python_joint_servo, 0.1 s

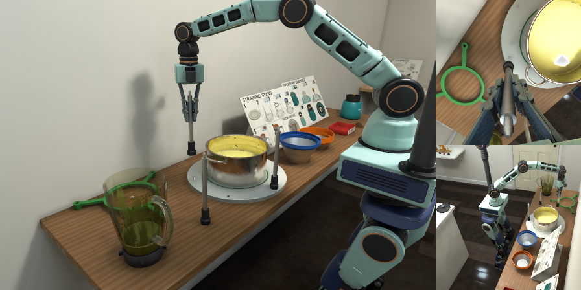R joints -27 47 -10 59 8 74 -128, 616 238 263, 0 1 -100, -57 -82 -1, 15. Torso joints 428. Base. Camera -152 932 564, 63 -69 -37, -74 -67 0
arm.servo_j([-0.465, 0.824, -0.167, 1.034, 0.137, 1.292, -2.227])
arm.gripper.move(0.015)
torso.move(0.428)
base.move(0.000, 0.000, 0.000)

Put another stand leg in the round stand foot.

arm.servo_j([-0.464, 0.824, -0.167, 1.035, 0.138, 1.293, -2.229])
arm.gripper.move(0.000)
